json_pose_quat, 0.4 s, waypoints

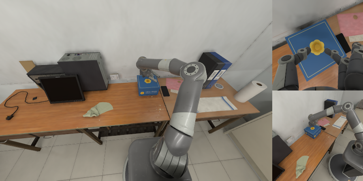R 783 -43 968, 42 -31 -85, -52 -85 6, 44, tips 0 -35 175, 30 114 166, 0 33 178, -30 108 170. Base. Head -5 48. Camera 19 150 1602, 67 -6 -74, -9 -100 0
{"arm": {"position": [0.783, -0.043, 0.968], "rotation": [0.100, 0.929, -0.251, 0.251], "gripper": 0.044, "thumb": [0.000, -0.035, 0.175], "index": [0.030, 0.114, 0.166], "middle": [0.000, 0.033, 0.178], "ring": [-0.030, 0.108, 0.170]}, "base": [0.000, 0.000, 0.000], "head": [-0.088, 0.838]}

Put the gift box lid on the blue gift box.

{"arm": {"position": [0.764, -0.031, 1.058], "rotation": [0.100, 0.930, -0.251, 0.249], "gripper": 0.072, "thumb": [0.000, -0.049, 0.176], "index": [0.030, 0.124, 0.158], "middle": [0.000, 0.047, 0.178], "ring": [-0.030, 0.124, 0.158]}, "base": [0.001, 0.000, 0.000]}
